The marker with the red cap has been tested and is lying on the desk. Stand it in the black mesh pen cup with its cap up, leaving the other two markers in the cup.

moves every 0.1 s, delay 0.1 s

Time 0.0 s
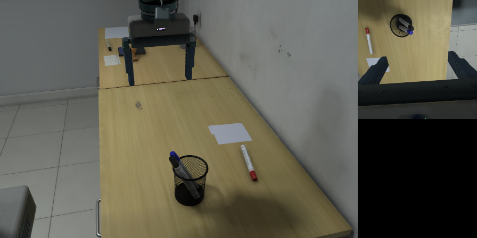C535 R492574391500600500403500476110e412508354

hold
R507504501501500500500
R517509502502501500500
R529518504503502501500
R538527505505502501500
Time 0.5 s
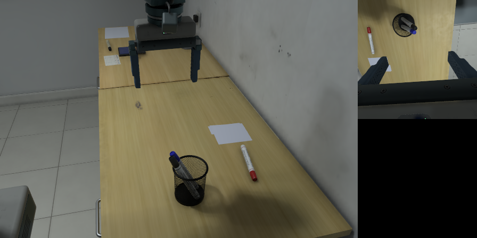C535 R498578392500600502403500477110e417510356

R542534506506503501500
R542537505506503501484
R540538505505503500500
R539539505505502500484
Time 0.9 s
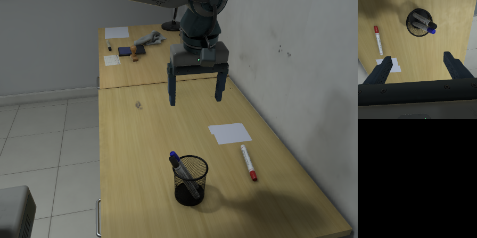C535 R513590394498600509402500480094e430517358

R538540505506503500500
R537541505506503501484
R535542505506503500500
R535543505506502500484
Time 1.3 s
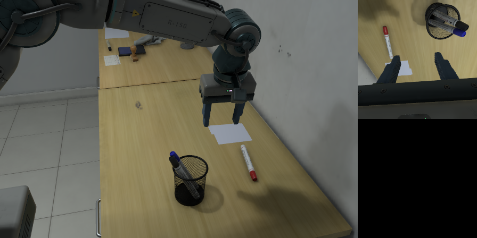C535 R528607396497598517401500484062e446528360

R534543505506503500500
R534543505506503500500
R532544506506503500500
R531544506506502500500
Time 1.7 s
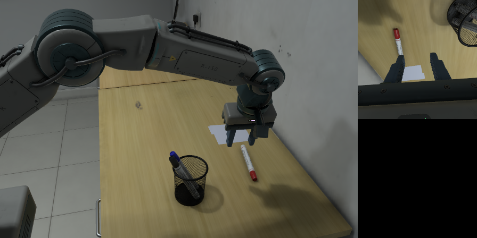C535 R542625399497597525401500488046e460544360

R529542506506502500500
R524537507505502500500
R518529506504502499500
R512520505
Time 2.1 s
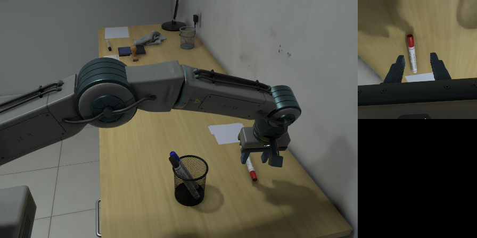C535 R553641401497595533400500491046e471564360

R507511502501501499500
R503504501
hold
hold
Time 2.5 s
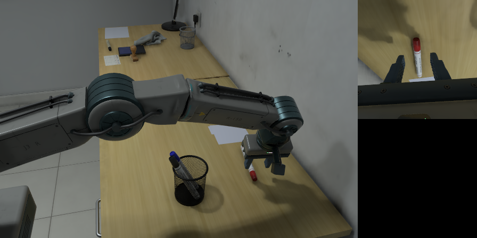C535 R556645402498594534400501492046e473572361

R500501500
R500507502
R500514503500501501500
R500520504
R500522504
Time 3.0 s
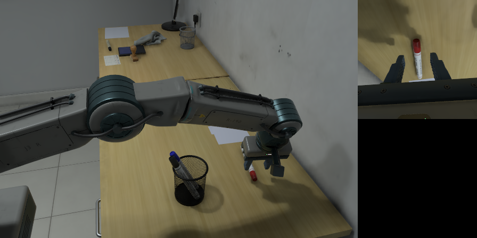C535 R556649403498594534400500493046e474575361

R500520504
R500516503
R500511502
R500506502
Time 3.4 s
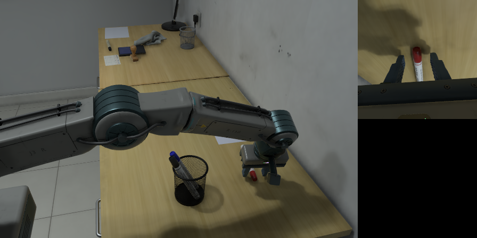C535 R556656404498594534400500493046e475579362

R499503501
hold
hold
R500499500500500500460
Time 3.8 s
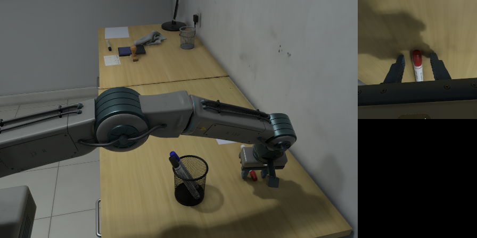C535 R556658405498594534400500493046e475580362

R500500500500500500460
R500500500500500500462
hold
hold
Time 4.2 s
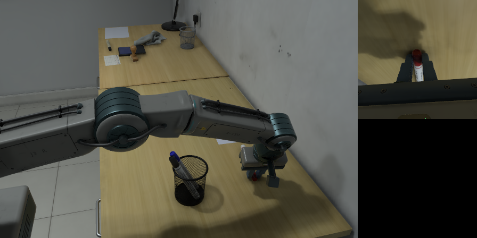C535 R556658405498594534400500493016e475580362

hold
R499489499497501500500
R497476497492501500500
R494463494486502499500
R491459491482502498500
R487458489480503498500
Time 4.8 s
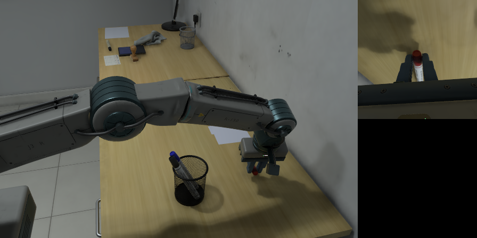C535 R555650403499597524400500495017e473573365

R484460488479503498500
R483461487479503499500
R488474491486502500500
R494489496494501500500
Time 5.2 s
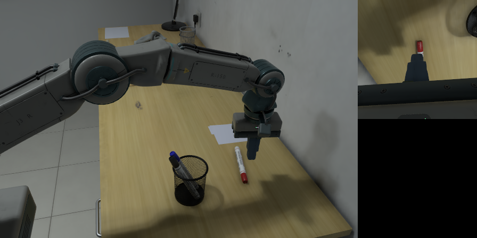C535 R549634399503600496400503498000e465559374

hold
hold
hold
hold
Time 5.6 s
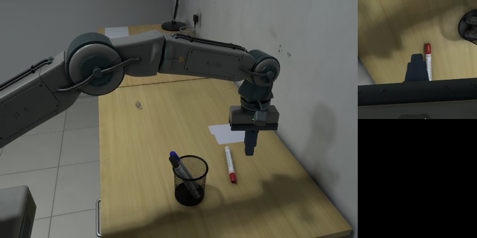C535 R547631398503600491400503499000e463558375

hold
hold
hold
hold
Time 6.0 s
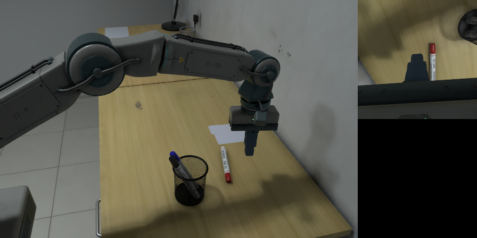C535 R547631398503600491400503499000e463558375

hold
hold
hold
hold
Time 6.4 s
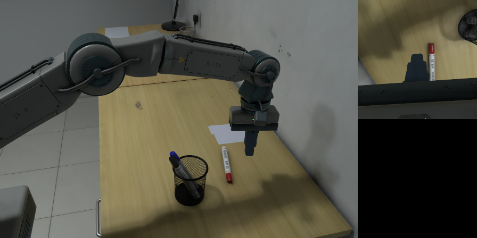C535 R547631398503600491400503499000e463558375

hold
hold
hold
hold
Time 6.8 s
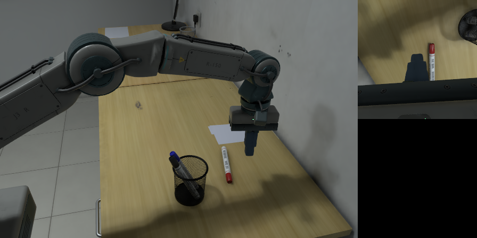C535 R547631398503600491400503499000e463558375

R496506502501500500540
R491514504502500500540
R486524506503500501528
R483531507504500501500
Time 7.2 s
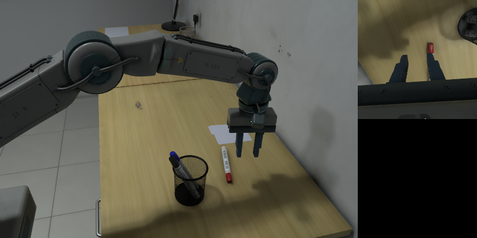C535 R545635399502600493400502499046e462555376

R484536507504500501500
R486536506504500501500
R490535505503500501500
R495530503503501501500
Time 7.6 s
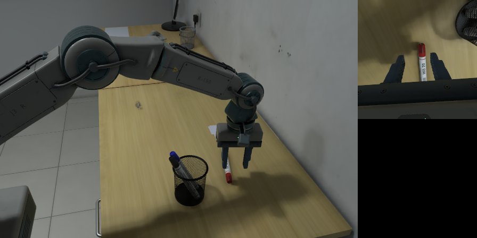C535 R539647401501600498400501499046e462555376

R498522501
R499516500
R499510500
R499506500
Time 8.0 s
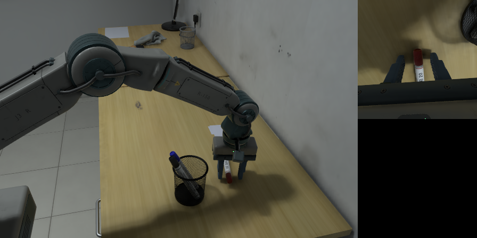C535 R538657402500600500400500500046e464559376

R500503500
hold
hold
R500500500500500500460
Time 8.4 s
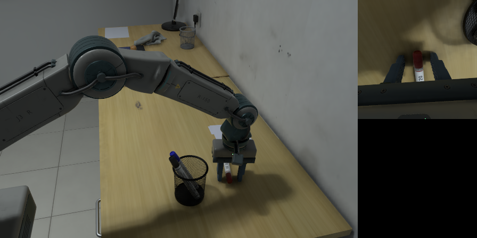C535 R538659402500600500400500500046e464559376

R500500500500500500460
R500500500500500500468
hold
hold
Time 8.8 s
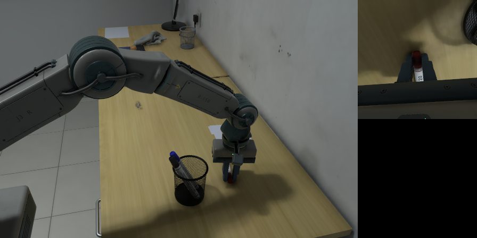C535 R538659402500600500400500500015e464560376

hold
R499489499497499500500
R499478498492499499500
R499467497487499499500
R499464495483499498500
R499462494481499498500
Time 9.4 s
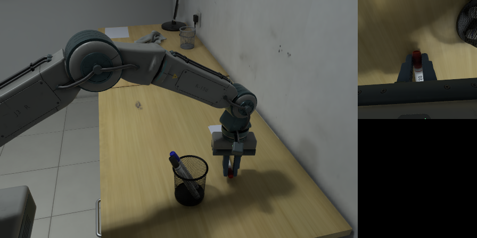C535 R538652401501600491400501499015e461557379

R497462494481499498500
R496462493481499499500
R495463492481499498500
R495463492481500498500
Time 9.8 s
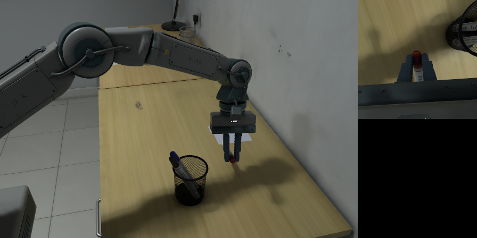C535 R537636398504594465400503497015e456555387

R493463492481500498500
R492464491481500498500
R490464490481500498500
R489464489481500497500
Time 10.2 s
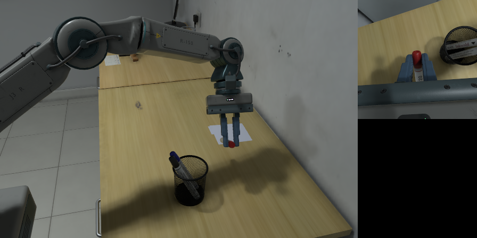C535 R534621395508581442400506495015e451555394

R487465488481500497500
R484467487481500498500
R482468486481500498500
R479471484481501497500
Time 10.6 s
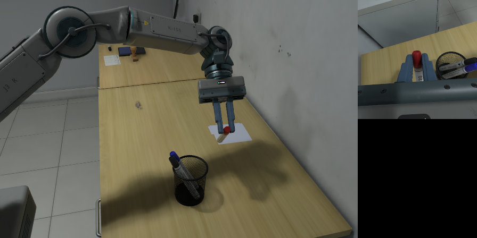C535 R528605389511560421401509492015e442550400

R476475483481501497500
R473481482481501497500
R472487482481501497500
R474494485483501497500
